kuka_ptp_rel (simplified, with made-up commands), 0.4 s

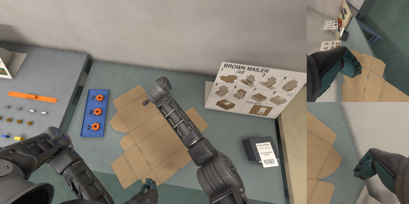R joints 40 -9 -67 59 -2 -65 19, 560 116 917, 21 -41 -89, 77 62 -10, 0, tips 14 39 124, 22 48 125, 4 49 125, -12 51 122. L joints 13 29 -110 127 -36 -90 36, 104 7 916, 35 31 -88, -50 86 10, 0, tips 15 -41 124, 21 -51 125, 4 -50 125, -12 -51 122. Torso joints 521. Base. Head 26 69. Camera 210 25 1659, 33 16 -93, 44 -90 0

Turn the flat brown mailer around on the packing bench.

R: PTP_REL {A1 0.14, A2 -0.23, A3 0.03, A4 -0.36, A5 0.01, A6 0.14, A7 0.01}
L: PTP_REL {A1 0.10, A2 0.20, A3 0.02, A4 0.13, A5 0.04, A6 0.06, A7 -0.02}
SET_base({forward -11.4, left 39.6, turn_left -9.42})
